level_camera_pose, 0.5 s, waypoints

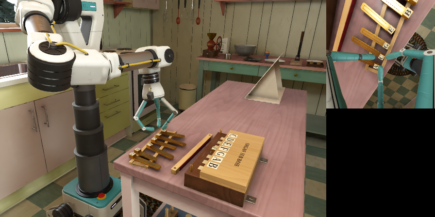R -10 411 817, 15 98 -10, -82 18 54, 34, tips 0 -23 168, 20 11 167, -20 11 168. Base. Camera 438, 0 35 94, 100 -1 0
R498603454515598490418518554034t500500500i500500500m500500500 B500500500

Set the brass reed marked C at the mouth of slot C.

R497606455514598490418517554028t500503498i497498498m504498499 B500501500
